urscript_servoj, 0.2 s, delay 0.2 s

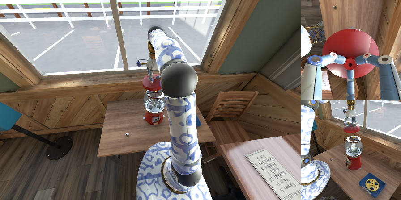R joints -19 24 -19 71 8 87 29, 548 55 481, 0 1 -100, 88 -47 -1, 26, tips 0 -22 131, 18 10 131, -18 9 131. Torso joints 582. Base. Head -7 49. Camera 18 142 884, 66 -8 -75, -12 -99 0
servoj([-0.3287, 0.4169, -0.3315, 1.2342, 0.1399, 1.5127, 0.5084])
rq_move(209)
set_thumb([0.000, -0.022, 0.131])
set_index([0.018, 0.010, 0.131])
set_middle([-0.018, 0.009, 0.131])
set_torso([0.582])
set_base([0.000, 0.000, 0.0000])
set_head([-0.1215, 0.8485])

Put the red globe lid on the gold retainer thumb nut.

servoj([-0.3025, 0.4397, -0.3358, 1.3552, 0.1529, 1.3661, 0.4937])
rq_move(235)
set_thumb([0.000, -0.016, 0.127])
set_index([0.007, 0.002, 0.123])
set_middle([-0.007, 0.004, 0.124])
set_base([0.000, 0.000, 0.0001])
